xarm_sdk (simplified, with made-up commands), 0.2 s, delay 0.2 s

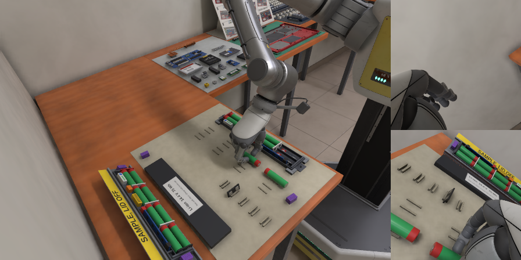R 565 -164 11, -7 0 -100, 100 -7 -7, 2, tips 17 37 123, 19 65 124, 7 47 71, -11 45 63. L 625 299 306, 0 0 -100, -100 0 0, 104, tips 9 10 133, 25 -112 135, 6 -113 135, -11 -113 131. Base. Camera 930 140 530, -41 -64 -65, -79 61 -10
right.set_servo_cartesian([565.0, -164.4, 11.4, -176.1, 0.3, 86.2])
right.set_gripper_position(19)
right.move_thumb(17.5, 37.3, 122.6)
right.move_index(19.0, 64.9, 124.0)
right.move_middle(7.0, 46.8, 70.7)
right.move_ring(-10.7, 44.7, 63.0)
left.set_servo_cartesian([624.6, 299.2, 306.2, 179.9, 0.0, -90.0])
left.set_gripper_position(850)
left.move_thumb(8.8, 10.0, 133.1)
left.move_index(24.9, -112.4, 134.9)
left.move_middle(6.5, -112.6, 135.3)
left.move_ring(-11.3, -113.3, 131.3)
base.move(0.0, 0.0, 0.0)

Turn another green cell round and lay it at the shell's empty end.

right.set_servo_cartesian([563.0, -163.9, 31.8, -175.6, 0.4, 82.7])
right.set_gripper_position(0)
right.move_thumb(18.4, 47.1, 119.6)
right.move_index(20.4, 55.4, 119.9)
right.move_middle(7.0, 47.8, 68.7)
right.move_ring(-10.6, 44.9, 61.9)
left.set_servo_cartesian([624.4, 299.0, 306.4, 179.9, 0.0, -90.0])
